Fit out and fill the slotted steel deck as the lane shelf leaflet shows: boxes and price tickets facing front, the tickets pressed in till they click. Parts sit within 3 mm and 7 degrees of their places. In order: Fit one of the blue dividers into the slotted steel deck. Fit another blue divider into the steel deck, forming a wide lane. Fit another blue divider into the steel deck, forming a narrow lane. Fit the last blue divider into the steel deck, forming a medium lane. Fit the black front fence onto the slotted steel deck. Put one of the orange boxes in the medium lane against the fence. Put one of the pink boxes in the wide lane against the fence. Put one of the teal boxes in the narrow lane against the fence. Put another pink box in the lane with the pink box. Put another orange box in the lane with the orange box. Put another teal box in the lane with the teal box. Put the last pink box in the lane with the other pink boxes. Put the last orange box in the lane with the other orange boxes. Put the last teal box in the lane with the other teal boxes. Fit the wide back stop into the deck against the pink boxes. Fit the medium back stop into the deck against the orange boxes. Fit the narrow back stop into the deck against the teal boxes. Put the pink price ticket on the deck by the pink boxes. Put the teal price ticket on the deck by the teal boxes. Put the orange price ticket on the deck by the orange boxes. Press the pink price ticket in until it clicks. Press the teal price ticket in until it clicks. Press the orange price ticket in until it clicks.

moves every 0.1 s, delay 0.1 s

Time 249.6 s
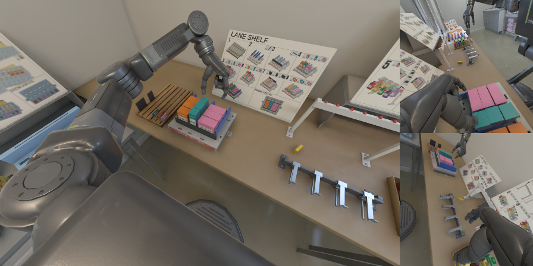C555 R622576241499600500473499596079t515500624i524594626m506594625r490540566l479539560e610552149 L506587356488593464405500531042t515493624i515415625m507457574r490460566l479461560e431563338 E529552

L432503514501470500500t500499500i500501500m499500500r500499500l500499500
L432503513501469500500t500499500i500497500l501500500e428493463
L433502513501469500500m500500501r500500501l500501501e435488459
L433503514500469500500e440485454
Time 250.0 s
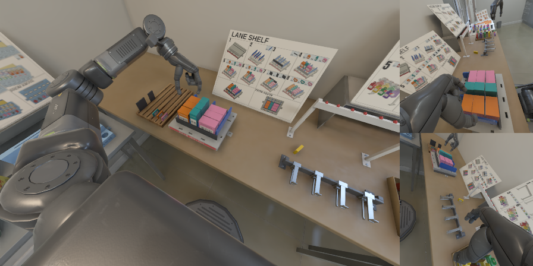C555 R622576242500600500473499596079t515500624i524594626m506594625r490540566l479539560e611552149 L481589361504593464401500489040t515491624i515415625m506457574r490459566l479461560e403561324 E529552

L433504514500469500500e449482454
L434504514500469500500
L433503514501469501500
L434503513501469501500
